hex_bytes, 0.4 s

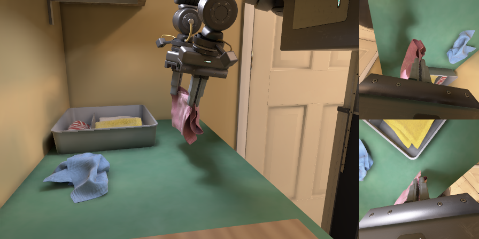R -15 105 821, -17 98 12, 39 -4 92, 4. L 34 106 628, -21 95 23, -95 -14 -26, 3. Base. Camera 301, 0 24 97, 100 0 0

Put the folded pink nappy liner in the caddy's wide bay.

9E99DF7F97BE97E7D1F1054888784671E720815F37800800800
